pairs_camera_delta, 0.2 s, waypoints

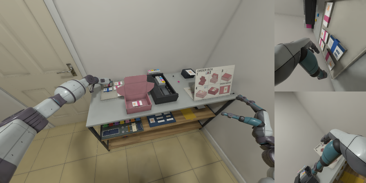R 548 83 522, -53 -50 68, 76 -64 12, 119, tips 21 -14 152, 30 130 154, 6 130 154. L -340 -103 1015, -18 -6 98, -97 15 -17, 61, tips 21 -2 153, 22 -113 154, 9 -54 93. Base. Head 0 45. Camera 699, 0 -71 -70

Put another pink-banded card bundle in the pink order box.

R: position x=+0 y=+0 z=+1 | L: position x=+0 y=+16 z=+17 rotation rx=-0.1 ry=-0.6 rz=-0.2 grip=-1 thumb thumb_x=+0 thumb_y=+0 thumb_z=+0 index index_x=-1 index_y=+0 index_z=+0 middle middle_x=+0 middle_y=+0 middle_z=+0 | base forward=+0 left=+0 turn_left=+0.0
